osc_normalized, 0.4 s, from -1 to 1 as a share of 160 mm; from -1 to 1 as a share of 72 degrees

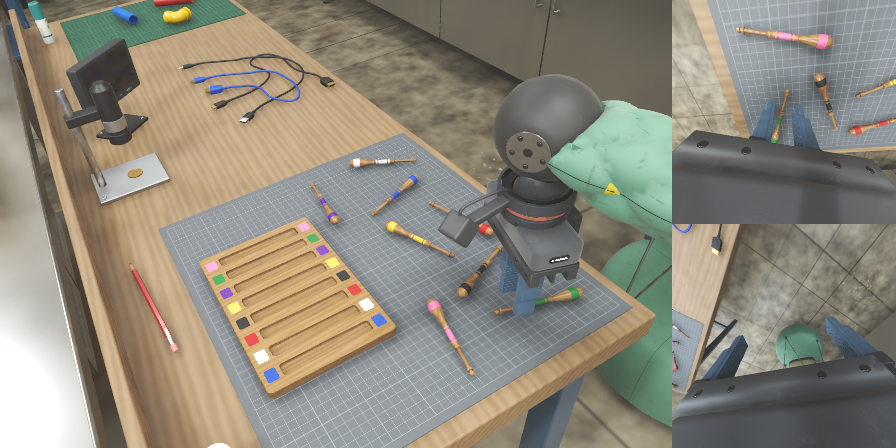R 725 13 223, 0 0 -100, 0 -100 0, 110. L 511 643 31, 0 0 -100, 45 -89 0, 24. Camera 549 1073 501, 26 -71 -66, -96 -27 -9

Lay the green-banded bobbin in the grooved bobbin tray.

[0.000, 0.000, 0.000, 0.000, 0.000, 0.000, -1.00, 0.004, 0.006, -0.090, 0.005, 0.000, 0.000, 0.99]
